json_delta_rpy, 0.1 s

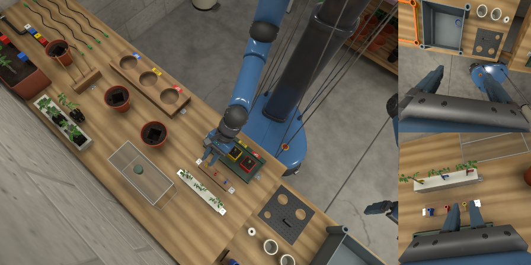R 550 -199 871, 55 -14 -82, -25 -97 0, 24. L 529 353 1033, 2 -1 -100, -27 -96 0, 94. Base. Camera 801 -111 1790, -34 -17 -93, -46 89 0

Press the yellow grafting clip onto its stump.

{"right": {"position": {"x": -0.9, "y": 0.4, "z": -0.8}}}
